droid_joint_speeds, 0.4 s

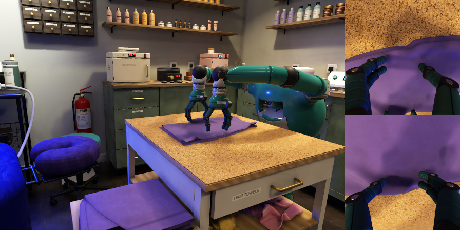R joints 130 38 -79 54 -83 95 -125, 661 -70 820, 1 0 -100, 98 -18 1, 69, tips 0 -44 145, 12 42 146, -12 42 146. L joints 136 37 -96 42 -69 89 22, 693 110 819, 1 0 -100, 98 -18 1, 69, tips 0 43 146, 12 -42 147, -12 -42 146. Torso joints 268. Base. Camera 1409 848 1102, -53 -82 -22, -84 54 1

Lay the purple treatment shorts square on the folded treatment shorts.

[-0.04, 0.00, 0.00, 0.02, 0.00, -0.03, 0.01, 0.45, 0.000, 0.000, 0.000, 0.000, 0.000, 0.000, 0.000, 0.000, 0.000, -0.02, -0.02, -0.01, 0.02, -0.02, -0.04, 0.02, 0.46, 0.000, 0.000, 0.000, 0.000, 0.000, 0.000, 0.000, 0.000, 0.000, 0.000, 0.000, 0.000, 0.000]
